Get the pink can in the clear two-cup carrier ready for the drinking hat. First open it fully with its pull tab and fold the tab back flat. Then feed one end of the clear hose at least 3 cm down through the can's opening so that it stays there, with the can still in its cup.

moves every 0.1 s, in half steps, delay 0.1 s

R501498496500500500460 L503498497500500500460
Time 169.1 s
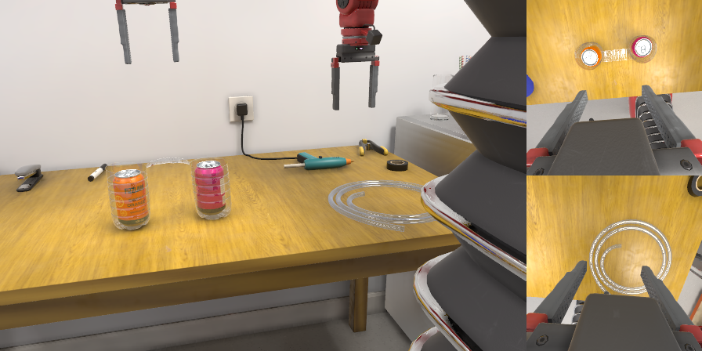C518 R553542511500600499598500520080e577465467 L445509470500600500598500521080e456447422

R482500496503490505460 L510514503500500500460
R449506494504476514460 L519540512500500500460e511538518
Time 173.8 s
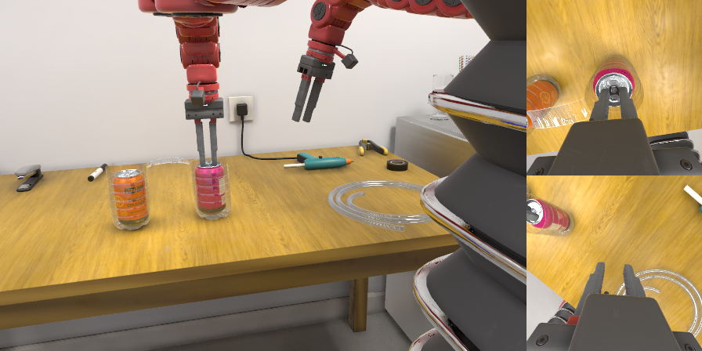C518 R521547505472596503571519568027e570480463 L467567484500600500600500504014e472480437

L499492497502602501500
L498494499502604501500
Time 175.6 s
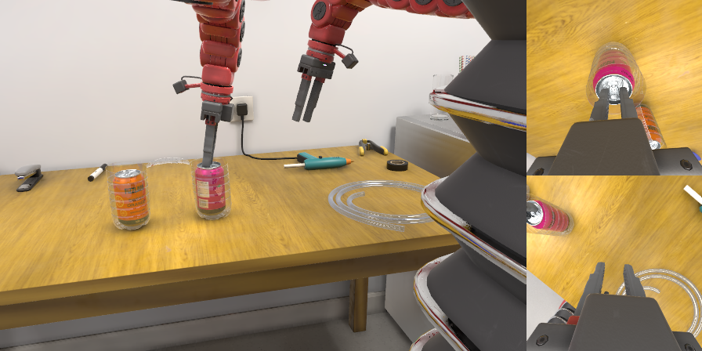C518 R521547505472596503571519568027e570480463 L466566484475597503491501400014e486475438

hold
L499496497
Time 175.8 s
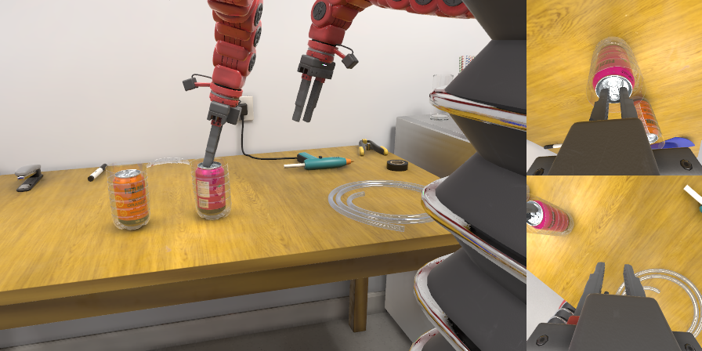C518 R521547505472596503571519568027e570480463 L467566484467594504491501400015e490475439

hold
hold
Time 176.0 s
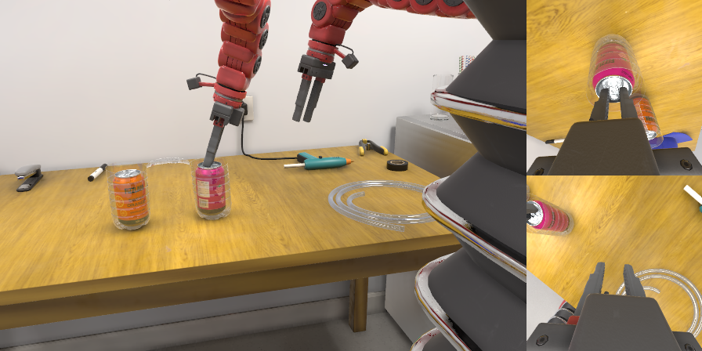C518 R521547505472596503571519568027e570480463 L466566484465593504491500400014e490475439

hold
L499500497
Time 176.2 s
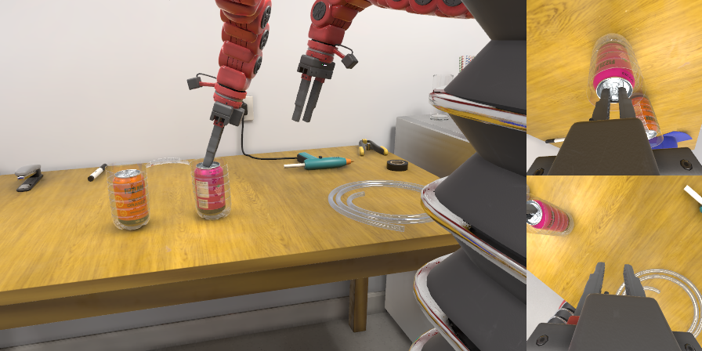C518 R521547505472596503571519568027e570480463 L466566484464593504491500400000e490475439

hold
L501498498500500500519
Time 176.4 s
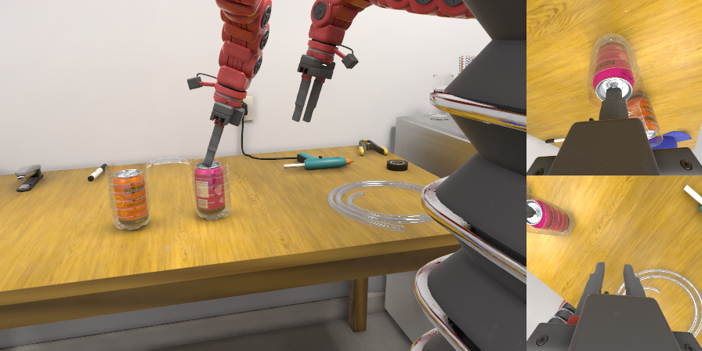C518 R521547505472596503571519568027e570480463 L466566484464593504491500400000e490475439

L501496498
L501490498
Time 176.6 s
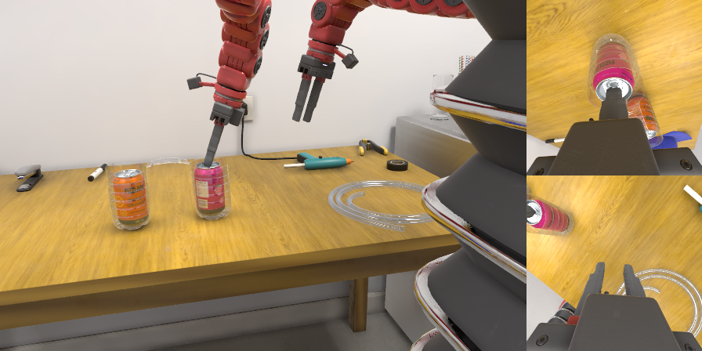C518 R521547505472596503571519568027e570480463 L466566484464593504491500400006e490475439

L501484496
L501480496504486495500e482504492
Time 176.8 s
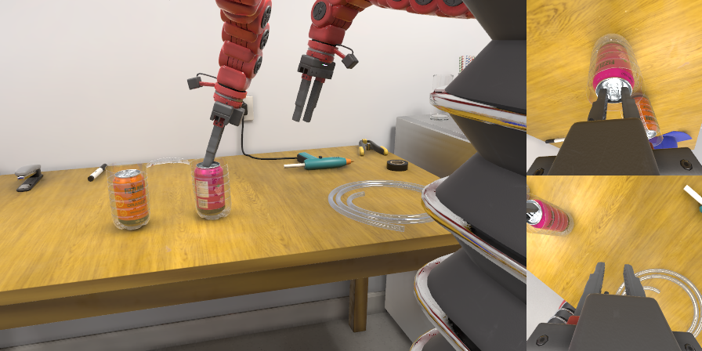C518 R521547505472596503571519568027e570480463 L466566484464593503491500400019e490474439

L503480497511464485500e461514485
R488498492503494503500 L503482499517438474500e443526488
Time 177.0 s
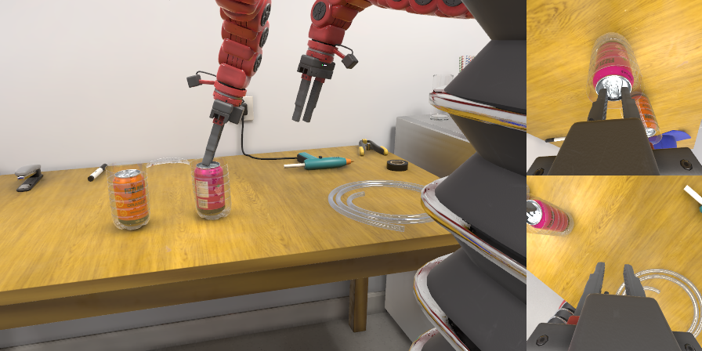C518 R521547505472596503571519568027e570480463 L466564484465593503492500400019e490474438

R459502485507482511500 L499484497519416466500e434524489
R426508474512468516500 L498488499519404460500
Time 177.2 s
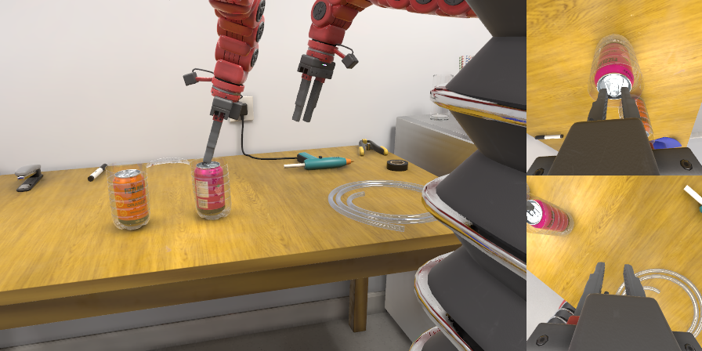C518 R520547505471596503570519569027e570480462 L467563484472596503511506401019e483477436

R400512465518458523500 L494490498515396459500e429516498
R386514457523450526500 L494492498509394459500
